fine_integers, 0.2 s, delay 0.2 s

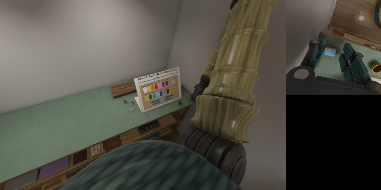R 341 -780 34, 0 1 -100, 13 99 1, 44. Base. Head -33 48. Camera 116 -44 726, 56 -37 -74, -55 -83 0
34115,-78012,3424,-2066,-31307,-162,4437,0,0,0,-5840,8316

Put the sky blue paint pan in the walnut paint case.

34047,-78217,2508,-2010,-31317,-167,4438,1,0,0,-5834,8313
